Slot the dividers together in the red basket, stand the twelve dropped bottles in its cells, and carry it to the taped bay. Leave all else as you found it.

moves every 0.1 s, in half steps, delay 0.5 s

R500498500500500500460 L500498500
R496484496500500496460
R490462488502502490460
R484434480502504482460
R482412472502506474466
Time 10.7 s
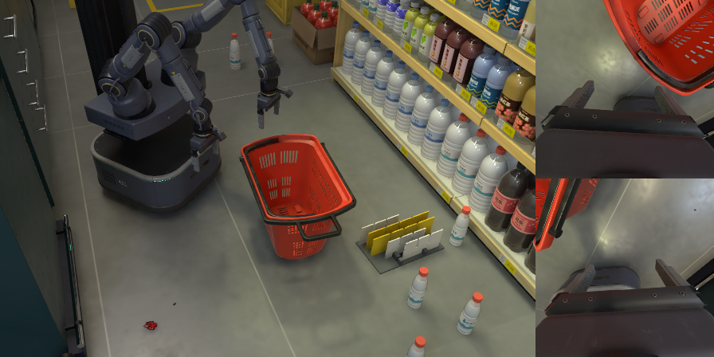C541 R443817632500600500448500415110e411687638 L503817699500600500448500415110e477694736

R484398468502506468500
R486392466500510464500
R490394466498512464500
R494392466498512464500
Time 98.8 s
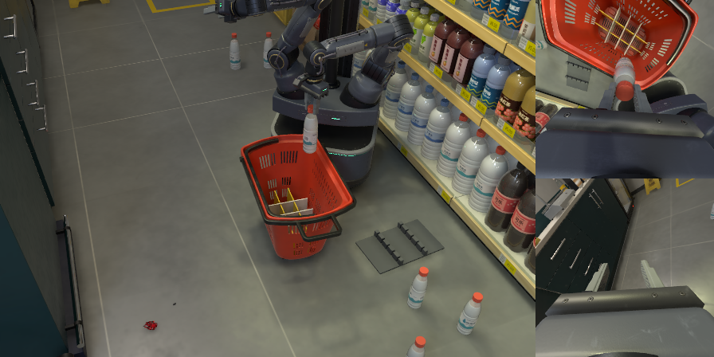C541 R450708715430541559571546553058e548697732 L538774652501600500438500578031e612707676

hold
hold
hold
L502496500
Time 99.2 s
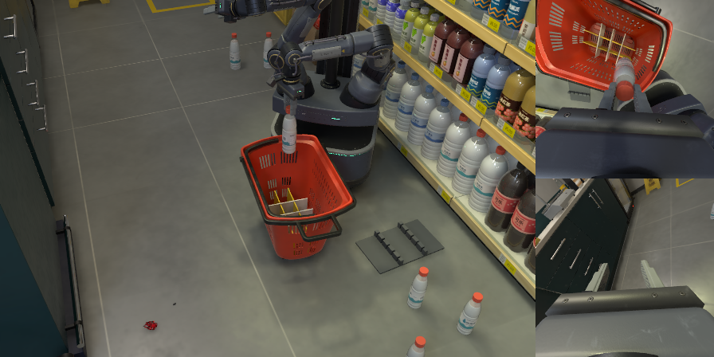C541 R450708715430541559571546553058e548697732 L520777656500600500450500587031e596714672

L504496500
hold
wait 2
L500522502
L502550502
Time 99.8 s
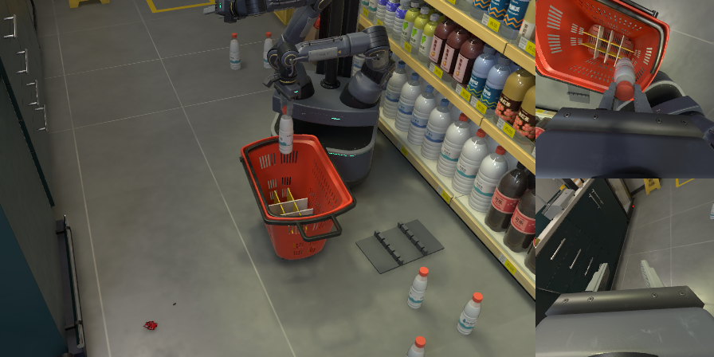C541 R450708715430541559571546553058e548697732 L518777656500600500450500587031e595714672

L502578502
L502592502
L502604502
L502602502e488538472
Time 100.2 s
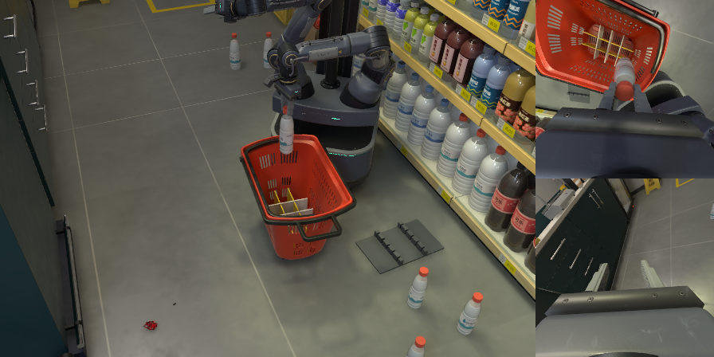C541 R450708715430541559571546553058e548697732 L519778656500600500450500587031e595714672

L500604502e484544472
L500602502e482544476
L500602502e478546478
L502600502
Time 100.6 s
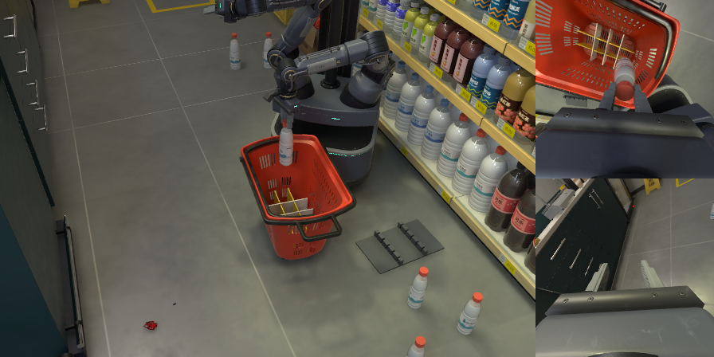C541 R450708715430541559571546553058e548697732 L519795656500600500450500587031e594718669

L500594500
L502584500
L500568500
L500562502
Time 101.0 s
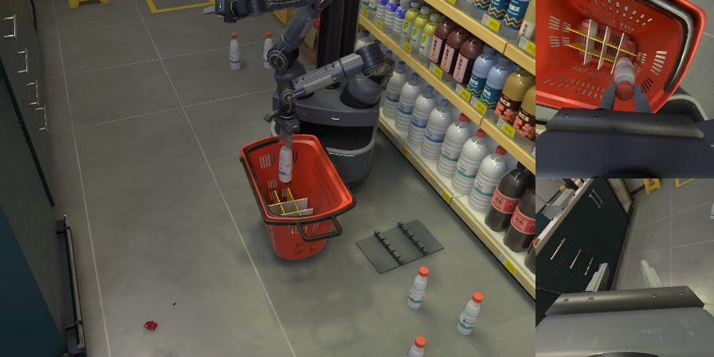C541 R450708715430541559571546553058e548697732 L519818656500600500450500587031e591726664

L500572500
L500586500e478558486
L502586500
L502572500
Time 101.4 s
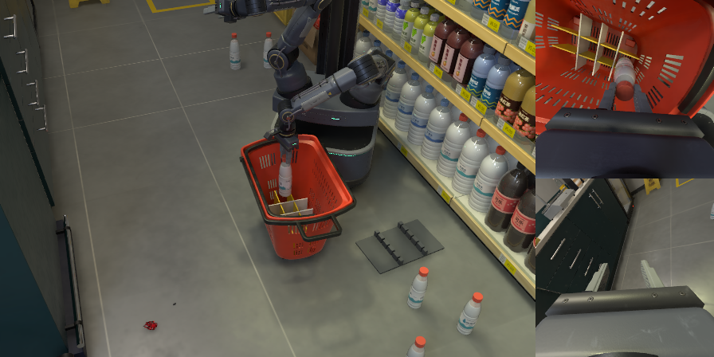C541 R449708715430541559571546553058e548697732 L519837656500600500450500587031e585735660

L500550500
L500528502500500500512
L500510500
hold
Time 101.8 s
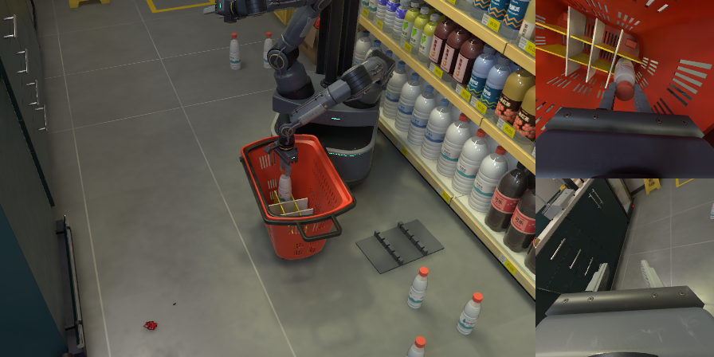C541 R449708715430541559571546553058e548697732 L519851656500600500450500587031e581745658

hold
hold
hold
hold
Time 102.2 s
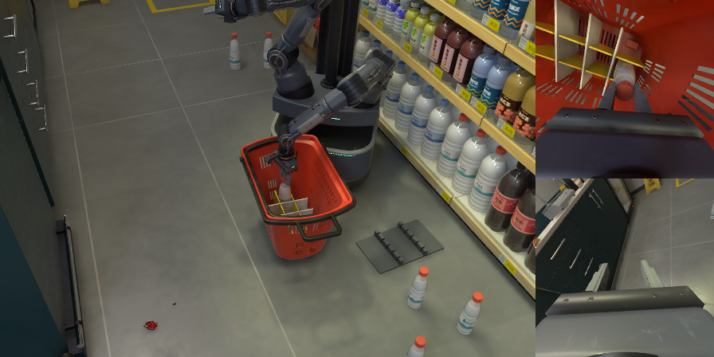C541 R450708715430541559571546553058e549696732 L519863656500600500450500587031e578753657

hold
hold
hold
L498500502
